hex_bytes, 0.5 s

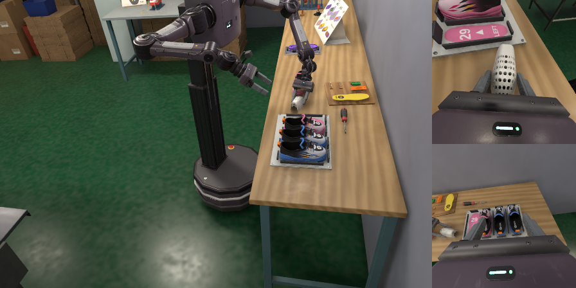R 135 722 1326, 79 57 -22, -27 0 -96, 82. L 347 1033 1692, -40 64 -65, -85 0 52, 56. Base. Camera 1061, -7 60 80, 99 12 0

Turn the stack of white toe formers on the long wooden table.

80080080080080080040E7F07ED811582803A0C864800800800
